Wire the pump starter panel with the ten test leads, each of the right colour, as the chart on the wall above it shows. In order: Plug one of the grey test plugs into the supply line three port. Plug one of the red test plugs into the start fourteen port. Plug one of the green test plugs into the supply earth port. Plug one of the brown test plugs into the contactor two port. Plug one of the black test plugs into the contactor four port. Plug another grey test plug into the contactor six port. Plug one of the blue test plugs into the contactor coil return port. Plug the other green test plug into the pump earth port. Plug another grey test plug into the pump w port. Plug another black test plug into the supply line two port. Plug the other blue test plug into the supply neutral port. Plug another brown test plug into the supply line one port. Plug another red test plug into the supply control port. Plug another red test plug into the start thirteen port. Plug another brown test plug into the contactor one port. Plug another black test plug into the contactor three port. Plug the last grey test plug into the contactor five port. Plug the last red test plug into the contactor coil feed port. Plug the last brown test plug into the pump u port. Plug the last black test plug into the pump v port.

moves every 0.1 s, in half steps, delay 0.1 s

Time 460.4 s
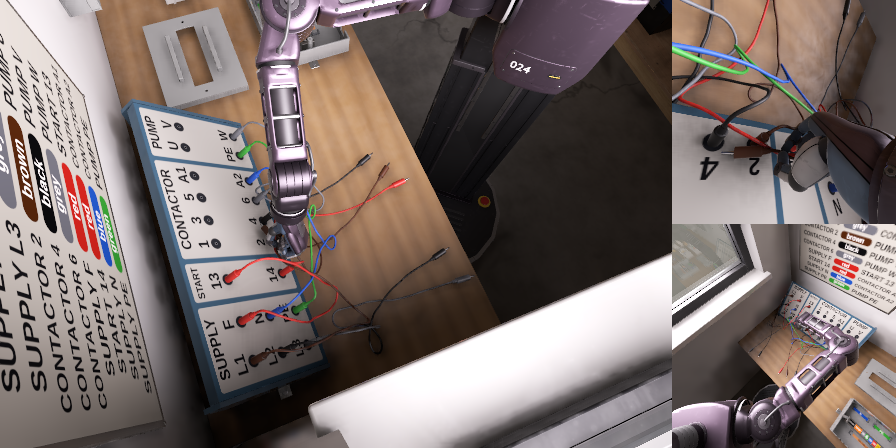C570 R482714314434571474575558468000t515537591i515549591m506538553r492536547l482535543e492637389

R518470509
R518466512
R517460514
R516462513
R512474508
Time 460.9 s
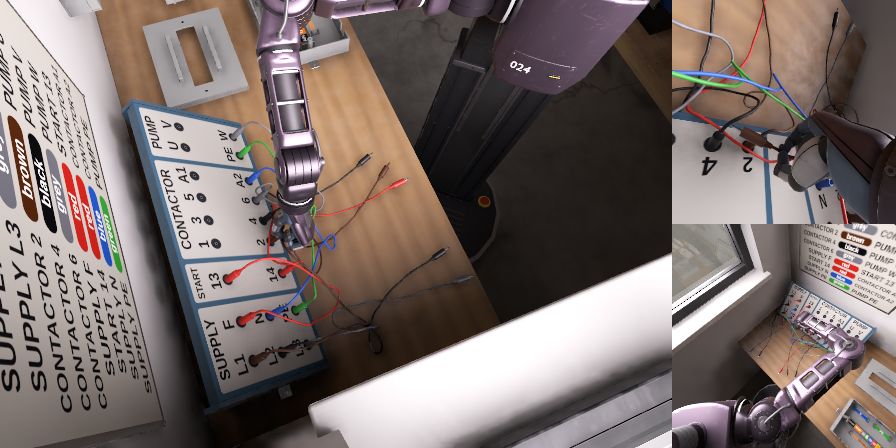C570 R486706317434571474575558468000t515537591i515549591m506538553r492536547l482535543e492635393

R507490504
hold
hold
hold
hold
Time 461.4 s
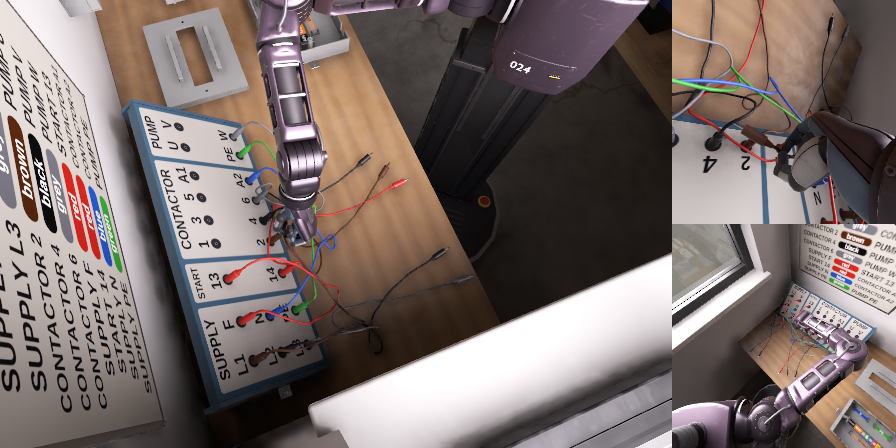C570 R486704318434571474575558468000t515537591i515549591m506538553r492536547l482535543e491634395

hold
R514478504e501486503
R528454509501500498500
R544432513504500493500
R557424516510502485500
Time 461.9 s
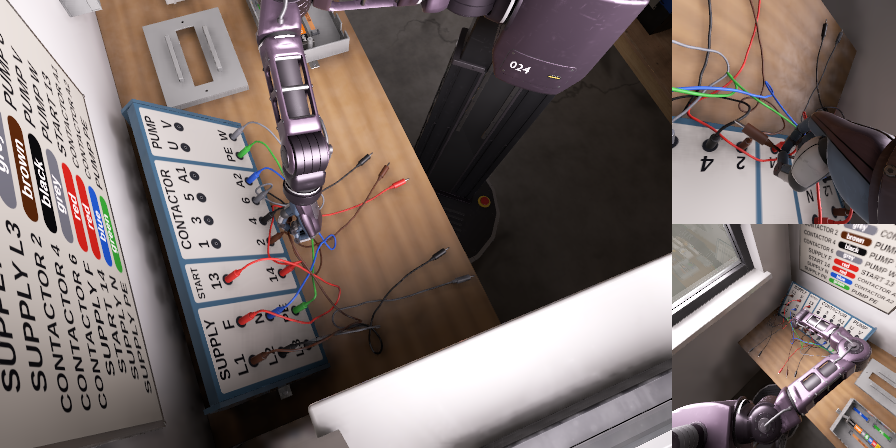C570 R489699319435571474575557468000t515537591i515549591m506538553r492536547l482535543e491631396

R565426514514504476500
R572436511517504471500
R574452508519504467500
R572466507519504467500
R569482505519506464500
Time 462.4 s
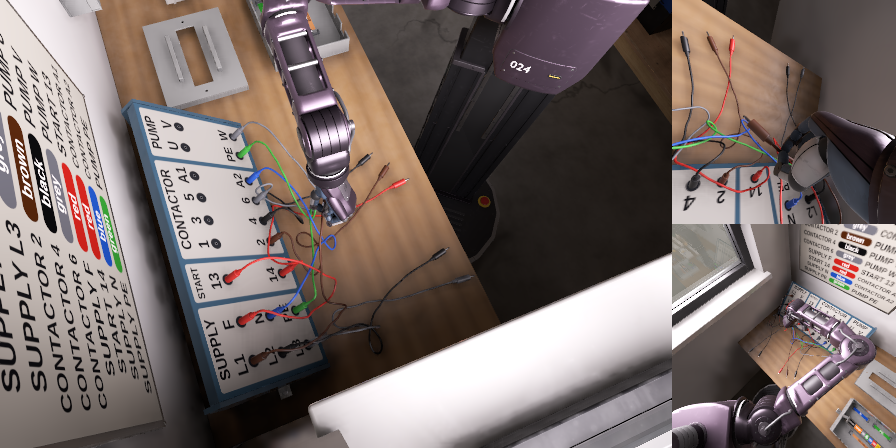C570 R508683322454588488587541472000t515537590i515549591m506538553r492536547l482535543e492626395

R569492505519506464500
R567504504519506464500
R567514504520504466500e505504474
R565528503518504466500
R565540503518504466500
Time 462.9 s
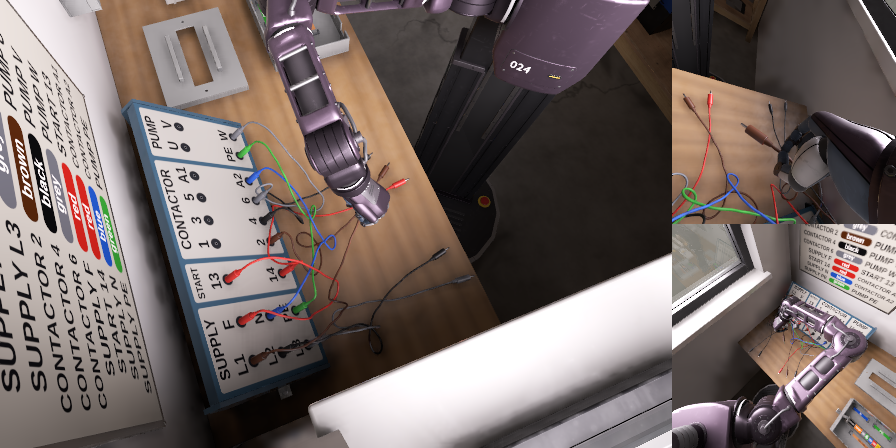C570 R525685324483598505595518473000t515537590i515549591m506538553r492536547l482535543e493627388

R564558504517504468500
R561574502516504472500
R554590502510504481500
R545598501506502487500
R534604503
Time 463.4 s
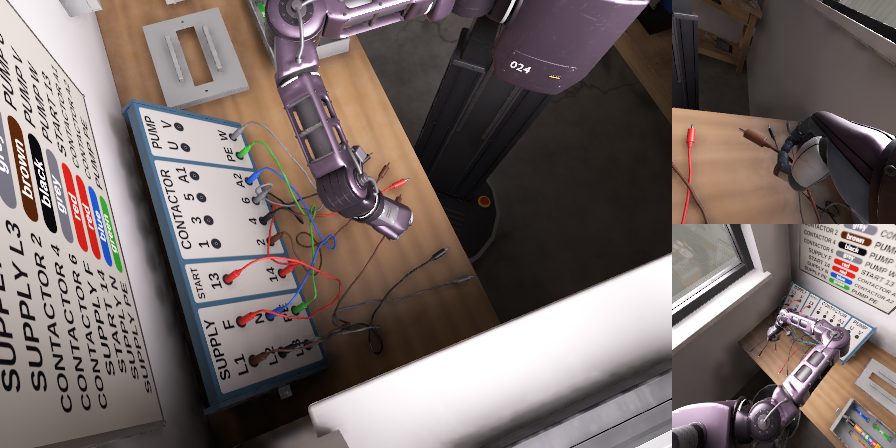C570 R539702324503599516596502472000t515537591i515549591m506538553r492536547l482535543e495635381

R527606503499500497500
R519604503
R513594502
R509576501
R507558500
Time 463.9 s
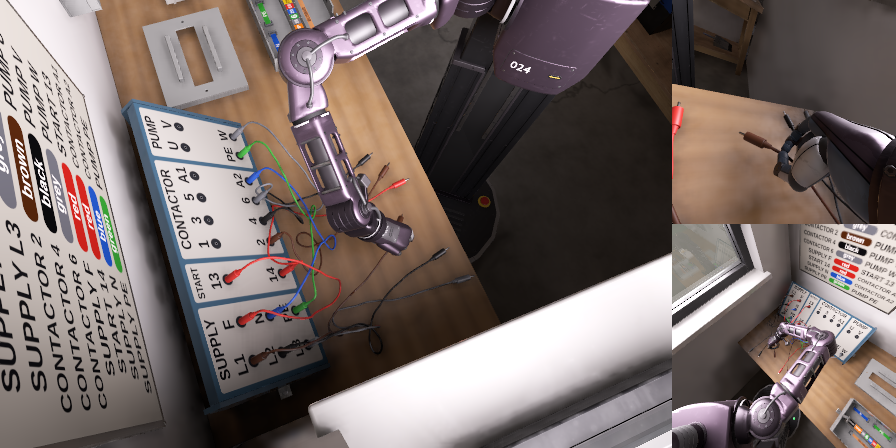C570 R544729325505598517596500472000t515537591i515549591m506538553r492536547l482535543e500651374

R504542501
R502530501
R500516500
hold
hold
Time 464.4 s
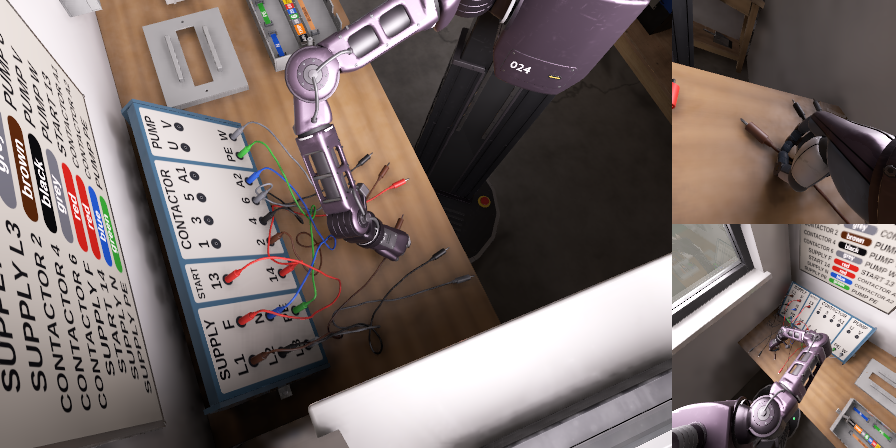C570 R544736325505599516596500472000t515537591i515549591m506538553r492536547l482535543e501655372

hold
hold
hold
Rl500501500
Rt500503497i501496498m500500501r500500501l500500501
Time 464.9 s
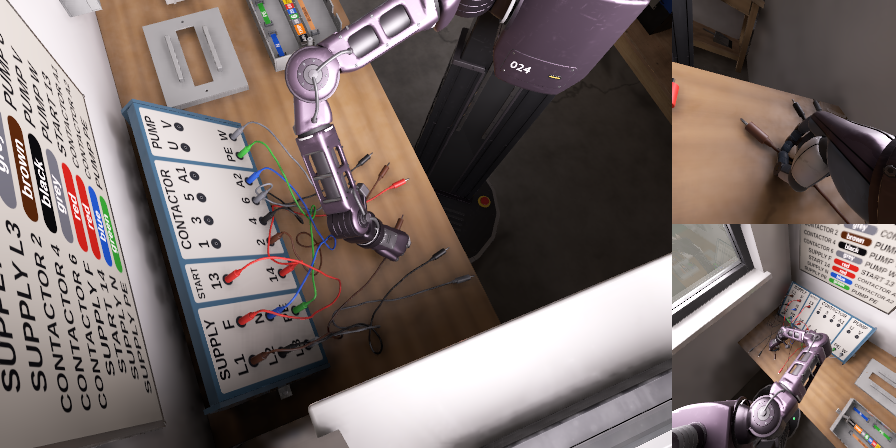C570 R544736325505599516596500472000t515537591i515549591m506538553r492536547l482535543e501655372

Rt500495499i500501499m500500505r500499503l501498502
Rt499487501i499506500m500499507r500498507l501498504
Rt499487502i499507501m500501506r500499505l500499506
Rt499490501m500500503
Rt500496499m500500503r500500502l500500503
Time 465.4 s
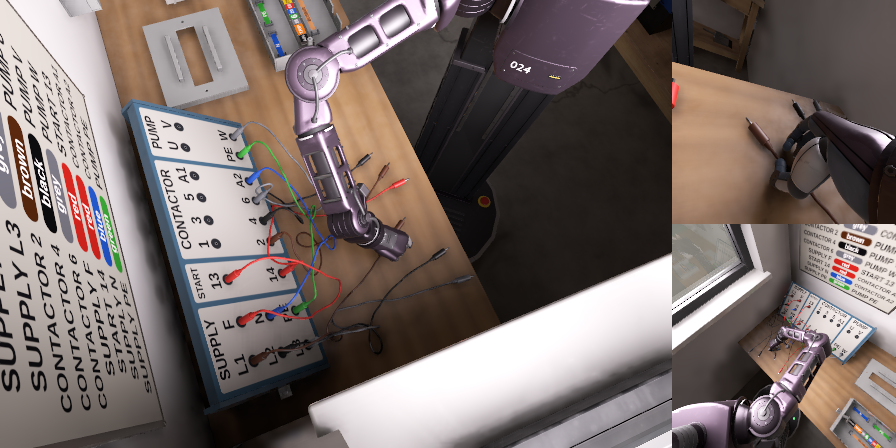C570 R544736325505599516596500472008t514525591i515554592m506537560r492534553l482533548e501655372

Rt500499499
R503498502r500500502
R503484502
R503468502r500500501
R504456505509504494500
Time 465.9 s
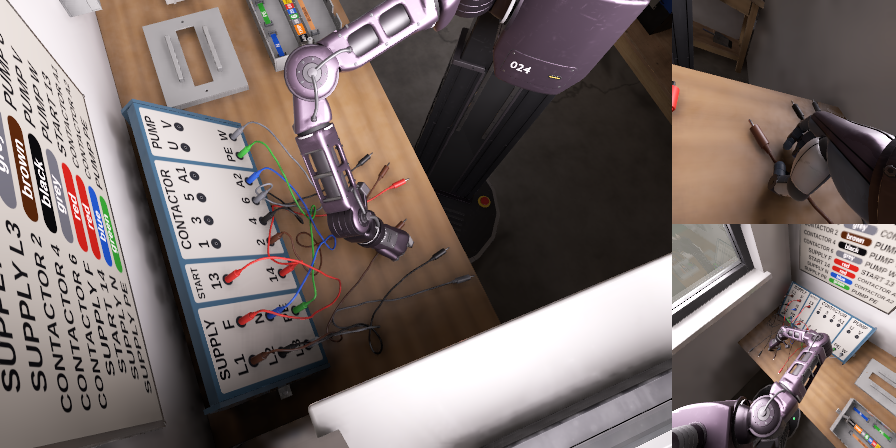C570 R544734325505599516596500472010t514523590i514556592m506537562r492534555l482533550e501654373

R503456509519508489500
R505466511525510483500
R505482511528510480500
R505492511530512479500
R503498509530512479500
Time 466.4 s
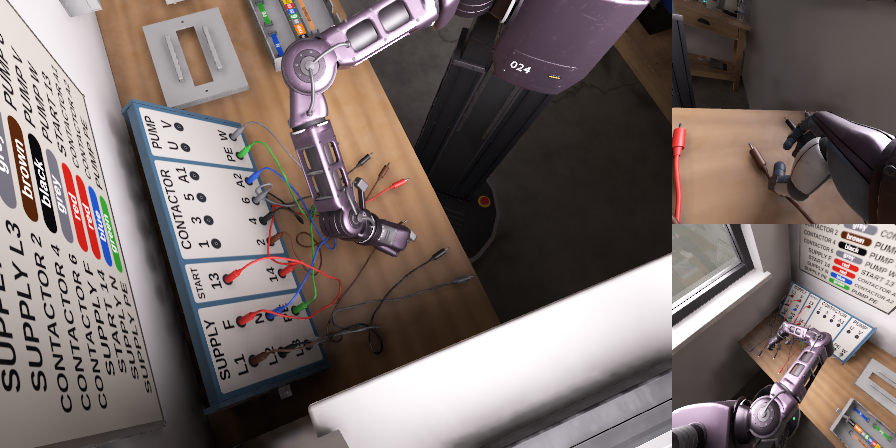C570 R545726327518593532593494464010t514523590i514556592m506537562r492534555l482533550e500652373

R504500505522510485500
R503500502
hold
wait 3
R502502501
hold
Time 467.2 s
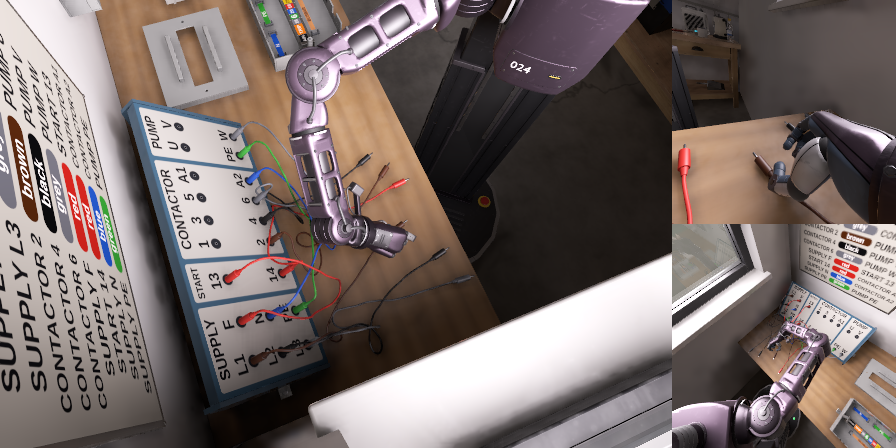C570 R546726329528586542591491458010t514523590i514556592m506537562r492534555l482533550e502655372

hold
hold
R499498504500514500500
R498498506500530500500e481488533
R499500512500538500500
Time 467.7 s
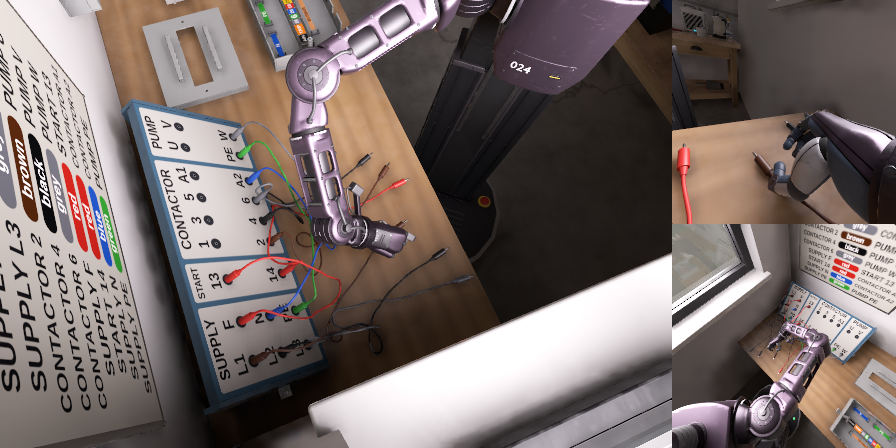C570 R546726329529586541589491456010t514523590i514556592m506537562r492534555l482533550e501655373

R504504512500538500500
R508512513500540500500
R511520512500538500500
R514530514500530500500
R514538514500522500500
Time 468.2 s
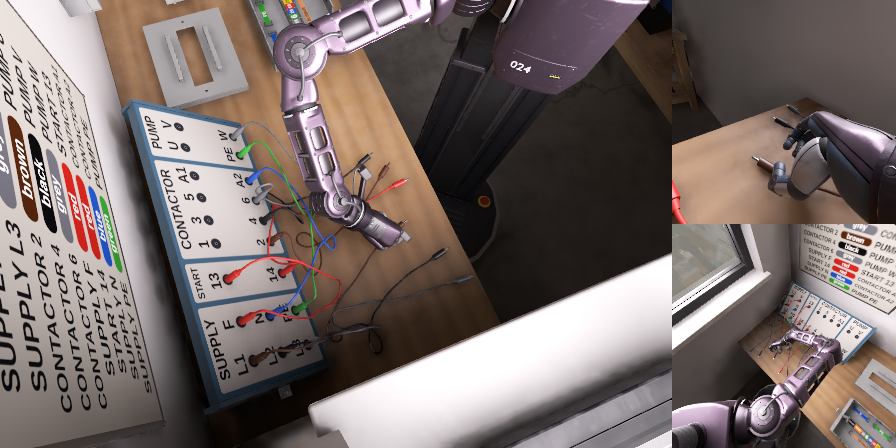C570 R547729331541586530570492429010t514523590i514556592m506537562r492534555l482533550e497654383

R511540509500512500500
R507534504
R504520501
hold
hold
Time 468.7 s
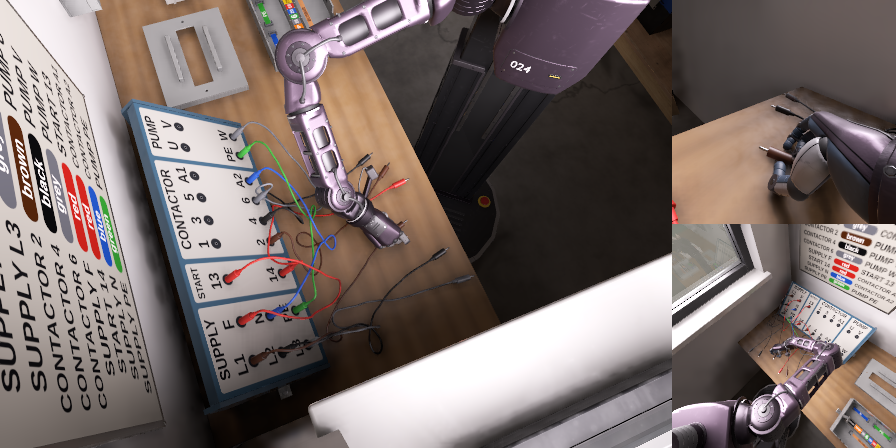C570 R549737333544586526562492422010t514523590i514556592m506537562r492534555l482533550e497659385

Rt500505500i500495500
hold
Ri501495500
Ri501494500
Rt500496500i500498500
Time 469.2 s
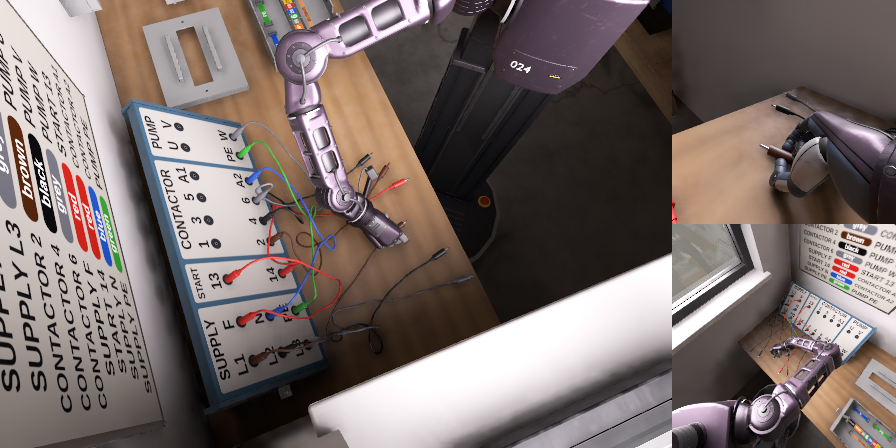C570 R549737333544586526562492422004t514527590i515551592m506537562r492534555l482533550e497659385

Rt501507496i502490494m500500499r500500499l500500499
Rt503518490i504482487m500500497r500500497l500500498
Rt504525484i506478482
Ri505479483m500500497l501500498
Rt503523486i505480485m500500497r500500498l501501498
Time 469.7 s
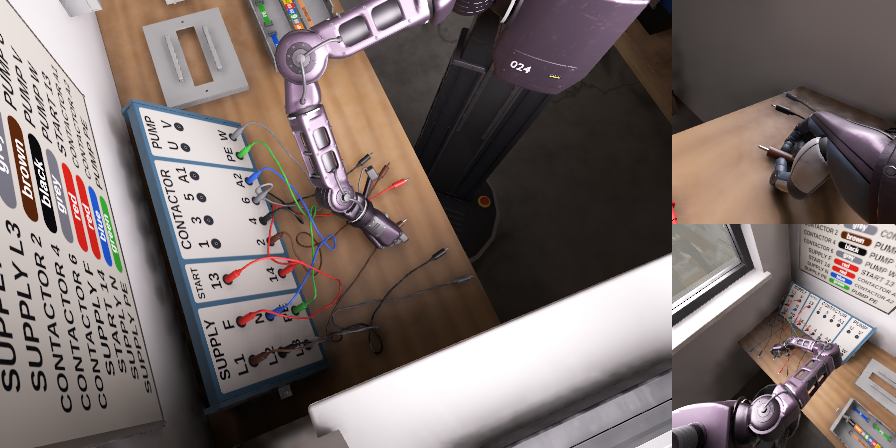C570 R549737333544586526562492422002t515528590i515547591m506537559r492534553l482533548e497659385

Rt502518489i504483488r500500498
Rt502513493i503486492m500500497r500500498l500500498
Rt501511494i502489493r500500498l500500498
Rm500500498r500500498
R502484501m500500498r500500498l500500498
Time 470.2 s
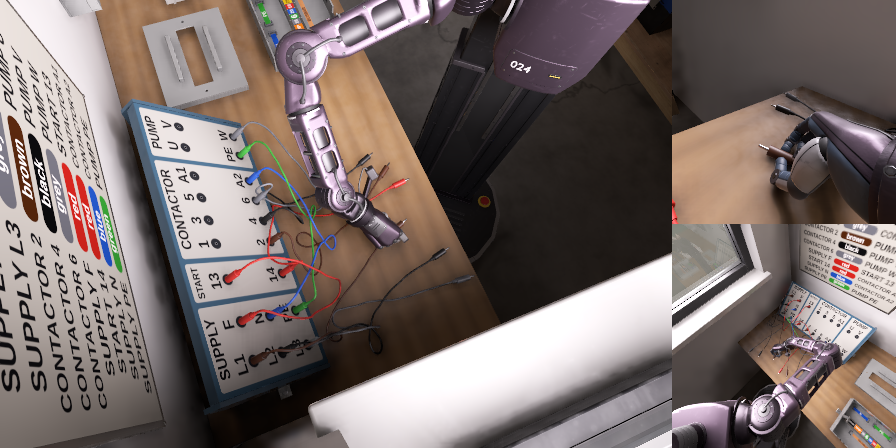C570 R549737333544586526562492422002t515528590i517548592m506537555r492534550l482534545e497659385

R500456500t502513494i500487493m500500498r500501498
R501430498497490505500
R502416497492472516500t503514493i500486492m500501499l500501499
R503418495490458527500t503517491i502484490r499501499
R500426493489450531500t503519489i503482487
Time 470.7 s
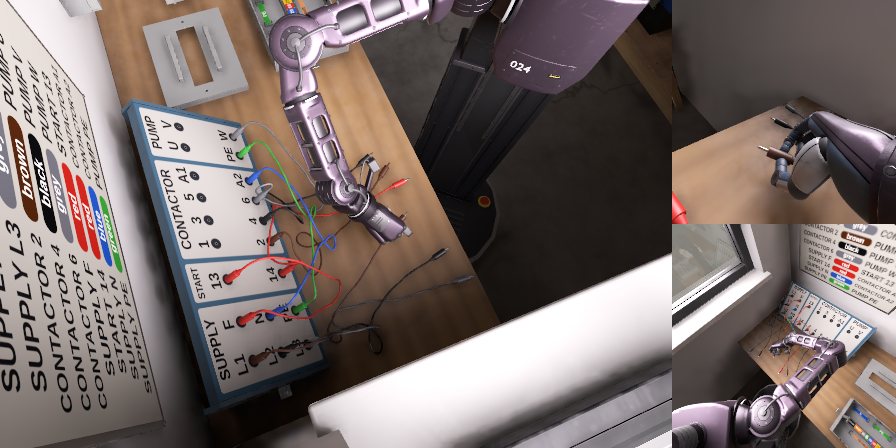C570 R548726333538589526569492428002t514528590i516547592m506537553r492535548l482534543e495650385

R497436493488448528500t504521487i504480485
R496442495487446527500t504523484i504479482r500501500
R494448498487446527500t504525482i505477480
R492452497486444524500
R489454495486444522500
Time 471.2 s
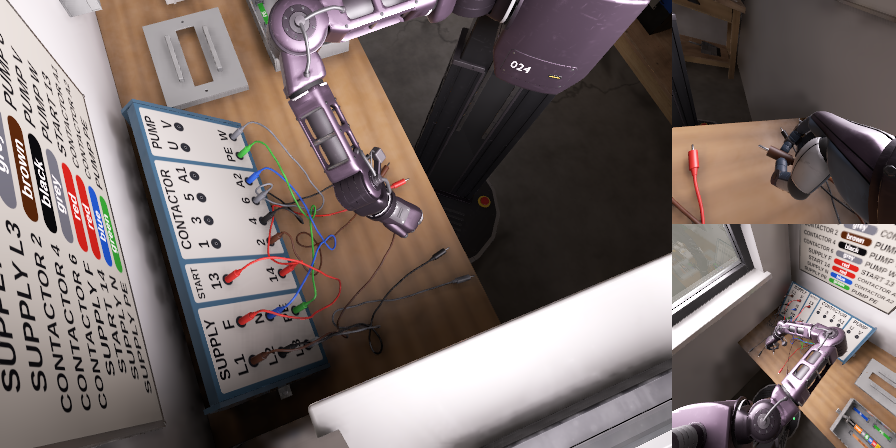C570 R546710331503597525593507464002t514528590i516547592m506538553r491536547l482535543e496636378

R486456496484444521500t504523484i505478481
R483458496483444518500t503519488i504481486m500500499r500501499l500501499
R481460497482442517500t502515492i503485490r500501498
R478462497480442513500t502512494i503487492r500500499
R473462497478444512500e498472513
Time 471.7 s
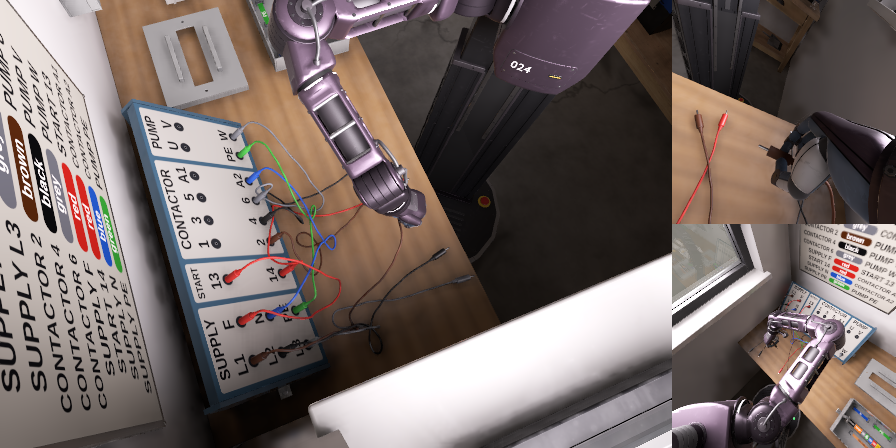C570 R541699329478597505597521510002t514529590i516547592m506538552r492537546l481535542e497629375

R466462497476444508500e492476526
R462460496473446504500e487486537
R454460496470448502500
R446464495467450500500
R438466492459456497500
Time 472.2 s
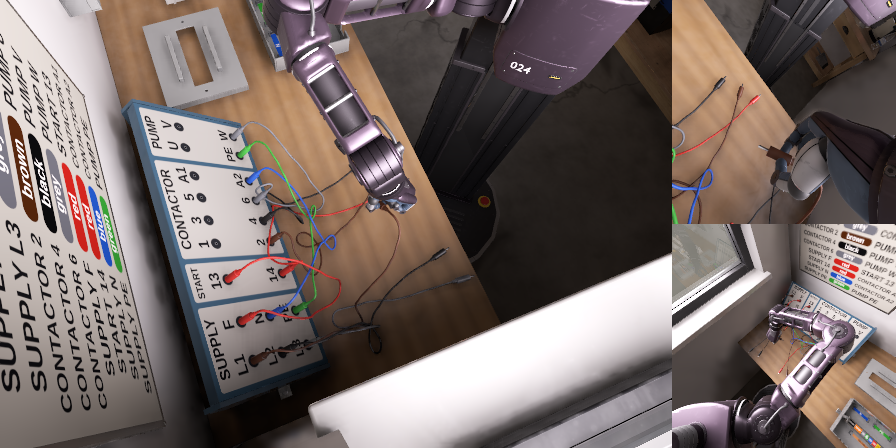C570 R532690327478593472582533547002t514528591i515547592m506538552r492536546l481536542e495625383

R432468491454462494500
R425472491451470491500t501514493i503486491m500500501r500500501l500500501
R420476490446476491500t502517491i504484489
R414482489443484491500t502519488i504482486
R412488488442492493500t503521487i505480484
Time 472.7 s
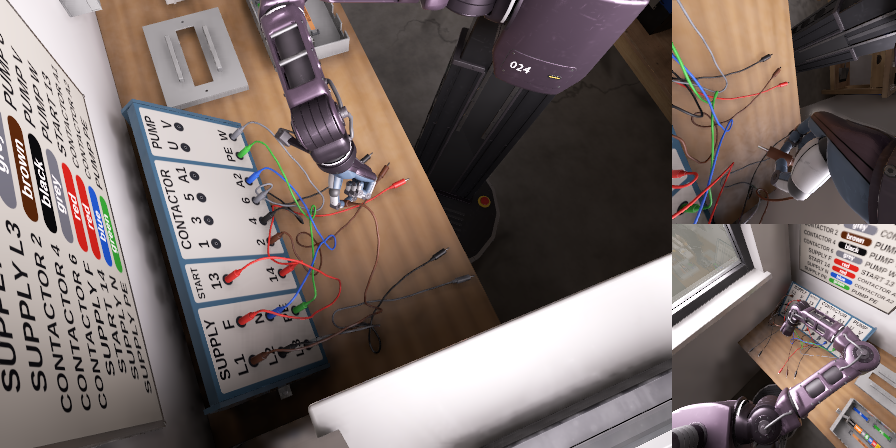C570 R514682323497575434568550553002t514528591i515547592m506538552r492536547l481536543e491630402

R406496486443498496500t503523485i505478482
R403502484445502497500t504525482i506477479
R398512480448506499500
R396522479453510502500
R398534476466508504500
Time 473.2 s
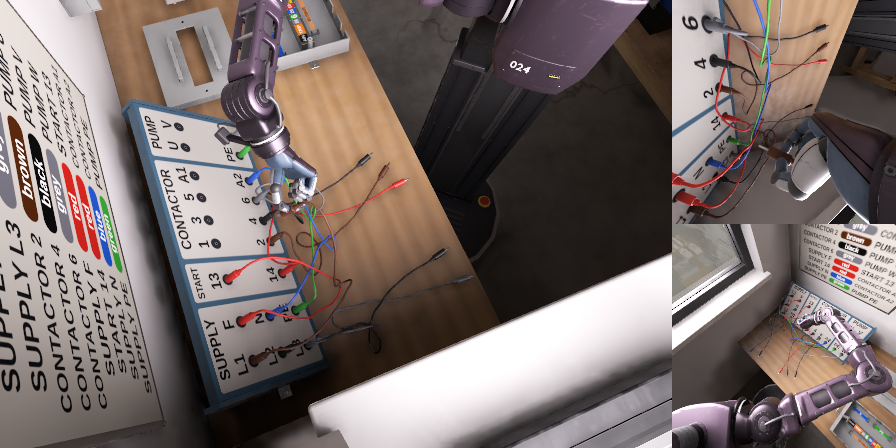C570 R487680318500532405570567523002t514529590i515547592m506538553r492536547l481536543e491637415

R404542475482504505500
R418546475493502503500e496518426
R441544477
R465532484
R486516493
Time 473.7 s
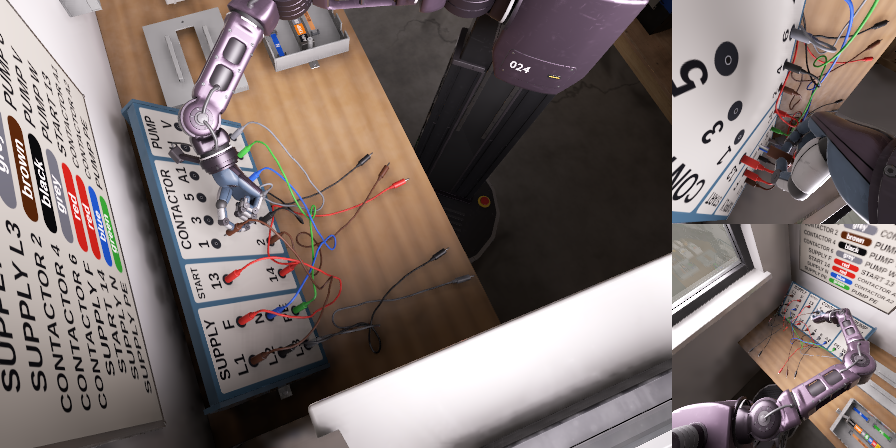C570 R467689313497521402570571513001t514529590i515547592m506538553r492536547l481536543e490640404

Rt503523484i506477480
R504498501t501519489i504481485m500500499r500500499l500500499
Rt500514492i503484489r500501498
Rt500512494i503487491r500500499
hold
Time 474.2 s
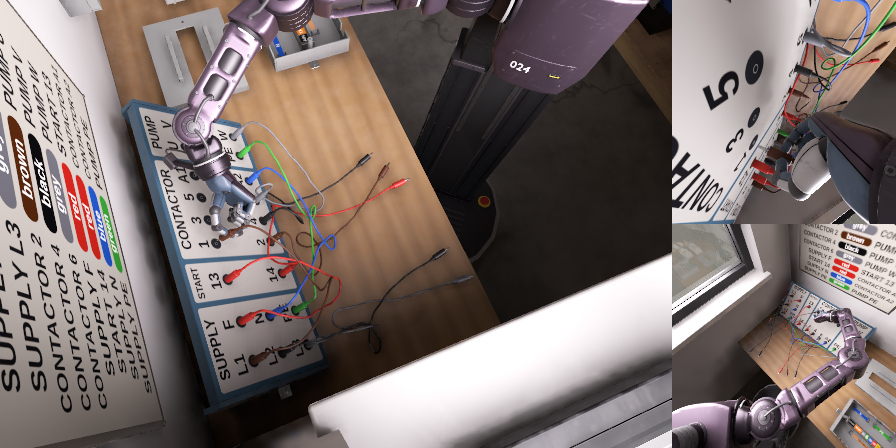C570 R465692312497521402569571513002t512529591i516547592m506538552r492537546l481536542e491642400

hold
R504496501
hold
hold
hold
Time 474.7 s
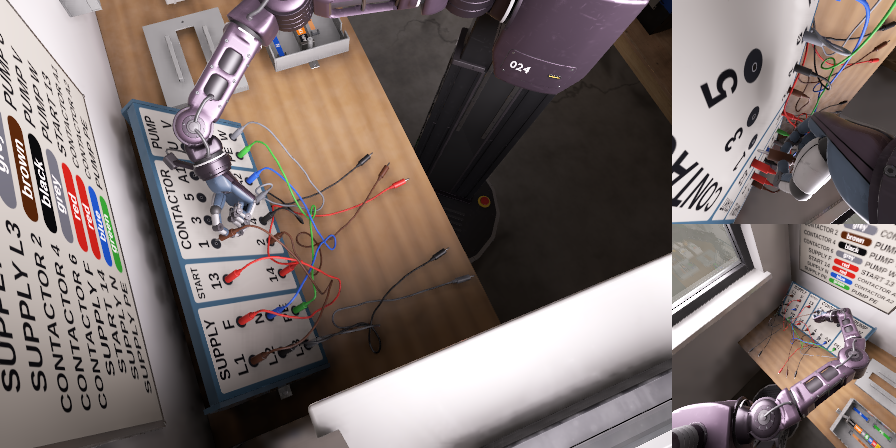C570 R465691312497521402569571513002t511528591i515547592m506538552r492536546l481536542e491641400

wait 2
R503500499502500497500
R502502497509502489500
R501504496514506483500
R502504494515506481500
R501504496513506484500
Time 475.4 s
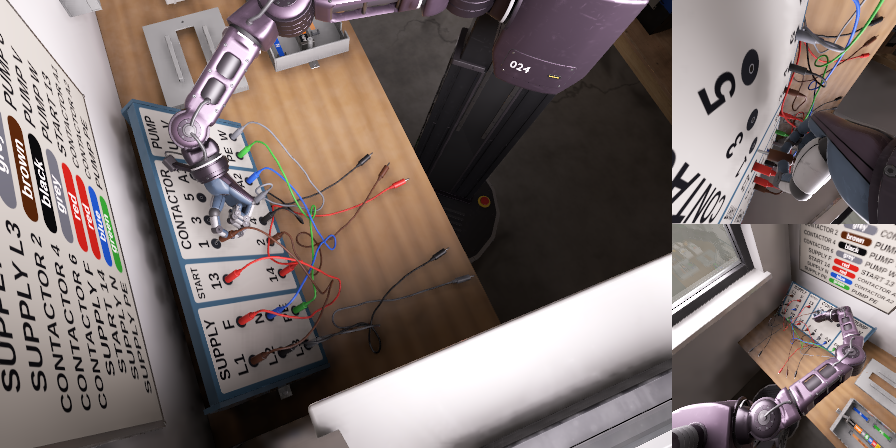C570 R464692312496527404575564515002t511528591i515547592m506538552r492536546l481536542e491642397

R499504497
R500504500
R500502500
R500502500500500500500
R500502500t504513493m500500501r500500501l501500501
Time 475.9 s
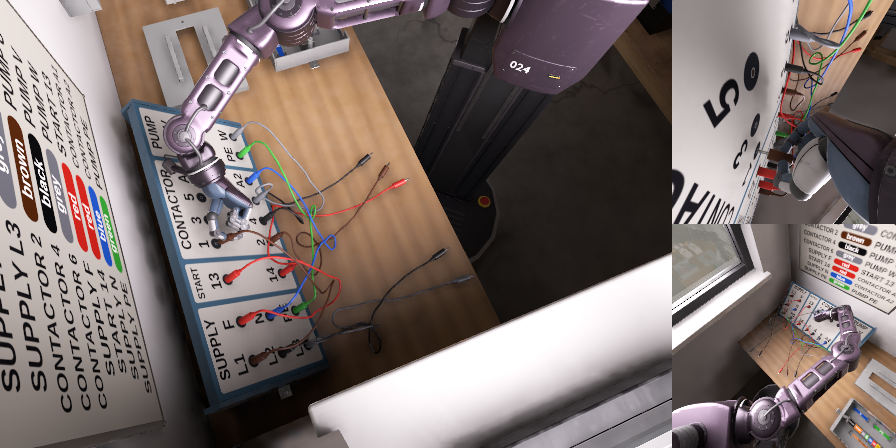C570 R464694311496532405579559517002t511528591i515547592m506538552r492536546l481536542e492643393

R500502500
R498500499
R498502499
R498504499t505515492i504485489
Rt505518490i504483487
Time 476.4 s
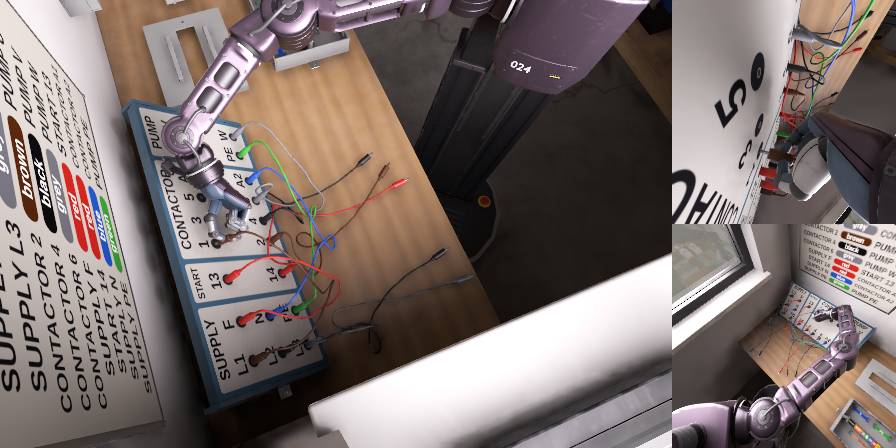C570 R463694311496532405579559517002t511528590i515547592m506538553r492536547l482536543e492644391

R502498501t506520488i505481485
hold
hold
R502500501
hold
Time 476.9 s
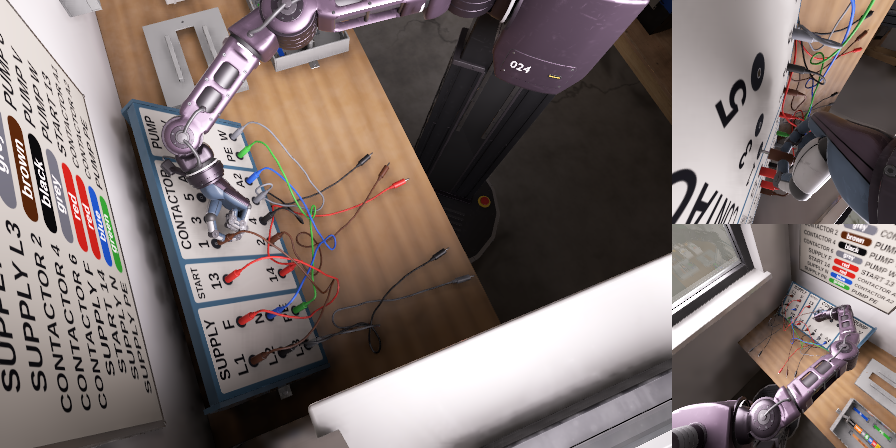C570 R463694311496532405579559517002t511528590i515547592m506538553r492536547l482536543e492643392

hold
Rt506522486i505480483
R502502501501500503500t507526482i506477479
R499504502500500507500t507527480i506476477
R495504504498502513500
R492504504496504517500t508526480
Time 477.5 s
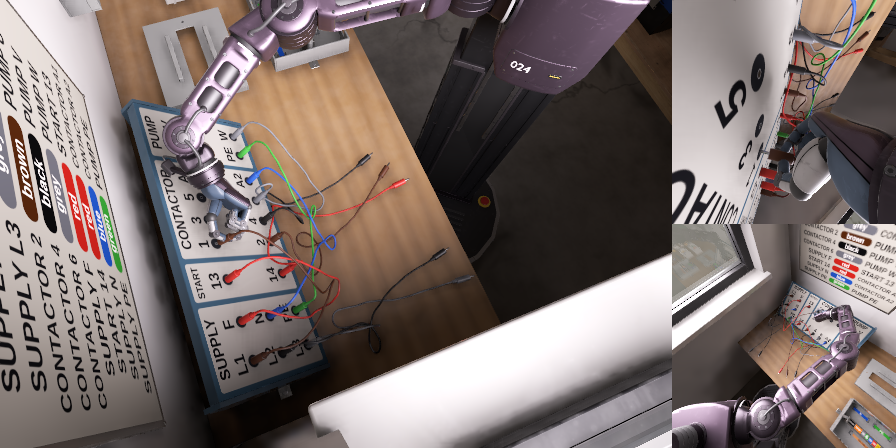C570 R463695311496532405578561517001t510529590i516547592m506538553r492536547l482536543e492643392

R489504505497504515500i506475477
R486506500501504510500
R481506497504506505500
R477508495505506503500
R474510495t510524482i507474476
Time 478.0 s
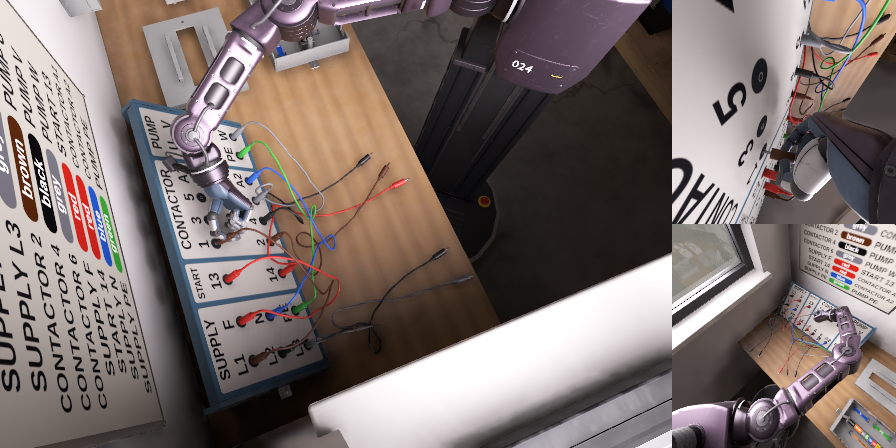C570 R462695311490531405572568515000t509531589i515549592m506538553r492536547l482536543e492642395

R473512494503504502500t509525481i507472477
R474514492503504502500
R471516493503504502500
R471516493
R471518493
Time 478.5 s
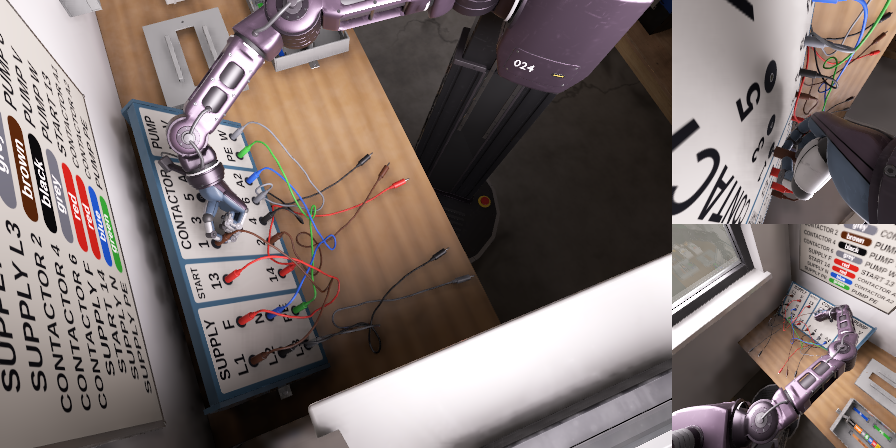C570 R460696311488533406572568515000t508533588i515552592m506538553r492536547l482536543e493643391

R486510493i508469474
R500504500499500502500
R512500503496498502500
R512500503
hold
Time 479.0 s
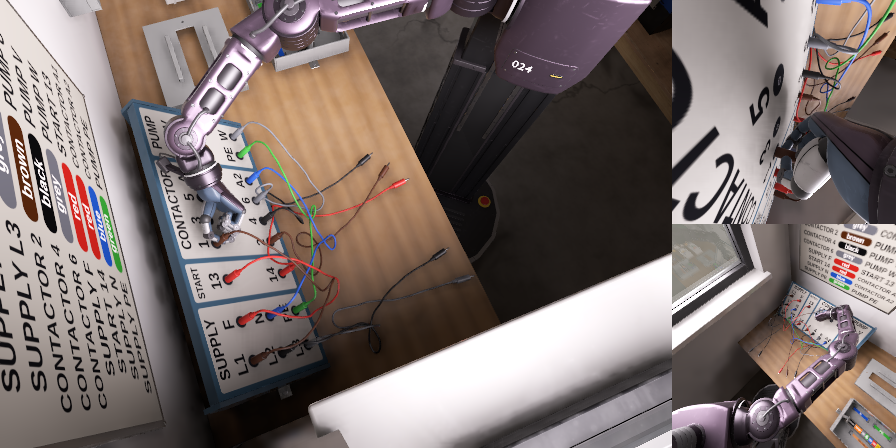C570 R459696311488532406572568514000t510533589i515552593m506538553r492536547l482536543e492643392

R508500503500500500500
hold
R504498501
hold
R504498501
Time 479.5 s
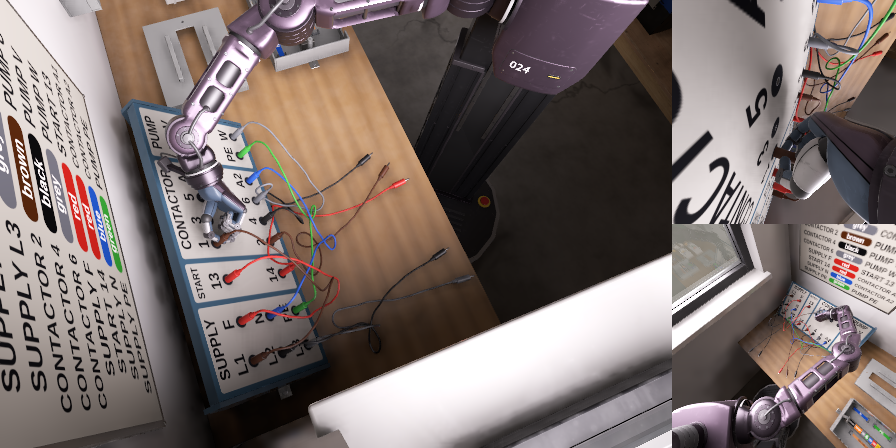C570 R459696311488532406572568514000t511532589i515551593m506538553r492536547l482536543e492643394

hold
hold
R504498501
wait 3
Rt508523482i507473478
R506500502t506514491i504480487m500499503r500499501l500500501
R508500503t504499498i501496496m500500506r500499504l500499503
Rt503492501i499505499m500499508r500498505l501497505
Rt503492501i499507499l501498506
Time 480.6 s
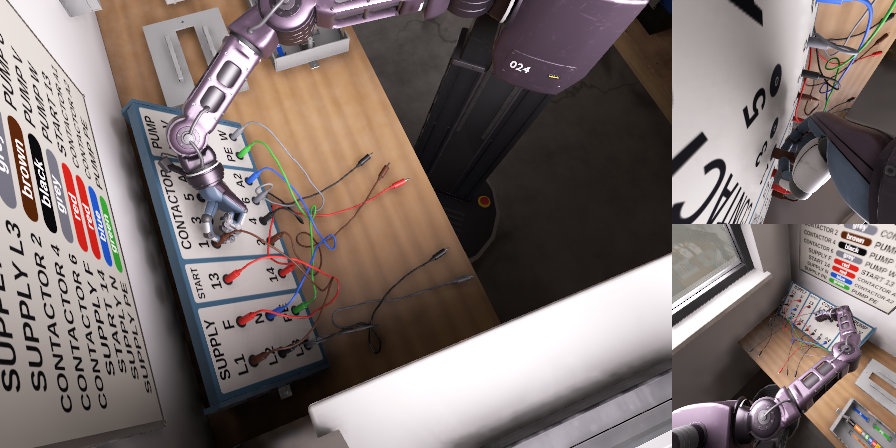C570 R460696311489532406572568514001t512530590i515549592m506537556r492535549l482535544e492643394

Rt502493501i499507500r500500502
Rt501497500i500503500m499500502r500500502l500500502
Rt500500501i500500501m499500503l500500501
Rt500501500r500500502
R504498498i500499500m500500503
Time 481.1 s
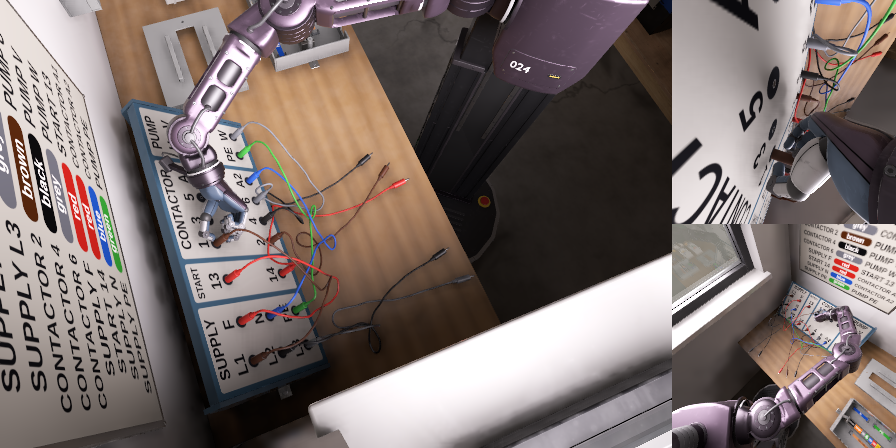C570 R460696311488532406572568514012t515522590i515557591m505536561r492534554l482533550e492643394

R506498499r500500501
Rm500501502r500499501
R506496502
R509492508
R517478518
